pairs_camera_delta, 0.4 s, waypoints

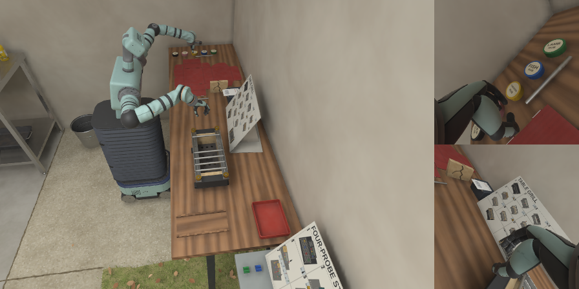R -89 -172 1530, 0 70 71, 92 -28 28, 33, tips 13 17 105, 20 62 105, 5 62 106. L -207 -790 2316, 0 70 72, 13 71 -69, 10, tips 14 -23 90, 15 -56 92, 5 -36 62. Base. Camera 2026, 0 -70 -72

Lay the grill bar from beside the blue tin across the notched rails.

R: position x=+0 y=+1 z=-1 rotation rx=+0.1 ry=+0.0 rz=+0.0 grip=-1 thumb thumb_x=+0 thumb_y=+0 thumb_z=+0 index index_x=+0 index_y=+1 index_z=+0 middle middle_x=+0 middle_y=-1 middle_z=-1 | L: position x=+0 y=+0 z=-1 rotation rx=+0.1 ry=+0.0 rz=+0.0 grip=-1 thumb thumb_x=+0 thumb_y=+0 thumb_z=+0 index index_x=-1 index_y=+0 index_z=-1 middle middle_x=+1 middle_y=+0 middle_z=+0 | base forward=+0 left=+13 turn_left=+0.0
